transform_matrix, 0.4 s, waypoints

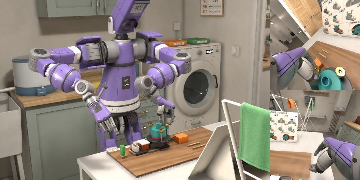R 477 -299 165, 13 45 -88, 96 -27 0, 20, tips 15 23 125, 15 71 126, 7 43 74, -10 41 65. L 435 -3 124, 0 0 -100, -35 -94 0, 10, tips 15 -29 124, 15 -64 125, 6 -43 73, -10 -41 65. Base. Camera 1665 -889 665, -84 49 -24, 51 86 -3
right matrix: 0.238 0.963 0.130 0.477 0.849 -0.271 0.453 -0.299 0.472 0.002 -0.882 0.165; gripper: 0.020; thumb: 0.015 0.023 0.125; index: 0.015 0.071 0.126; middle: 0.007 0.043 0.074; ring: -0.010 0.041 0.065
left matrix: 0.935 -0.354 -0.001 0.435 -0.354 -0.935 -0.003 -0.003 0.000 0.003 -1.000 0.124; gripper: 0.010; thumb: 0.015 -0.029 0.124; index: 0.015 -0.064 0.125; middle: 0.006 -0.043 0.073; ring: -0.010 -0.041 0.065
base: 0.000 0.000 0.000

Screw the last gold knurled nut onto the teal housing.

right matrix: 0.238 0.963 0.130 0.477 0.849 -0.271 0.453 -0.298 0.472 0.002 -0.882 0.165; gripper: 0.019; index: 0.015 0.070 0.126; middle: 0.007 0.043 0.073
left matrix: 0.541 -0.841 -0.001 0.436 -0.841 -0.541 0.000 -0.003 0.000 0.001 -1.000 0.123; gripper: 0.000; thumb: 0.016 -0.040 0.121; index: 0.017 -0.052 0.122; middle: 0.006 -0.043 0.069; ring: -0.010 -0.041 0.061
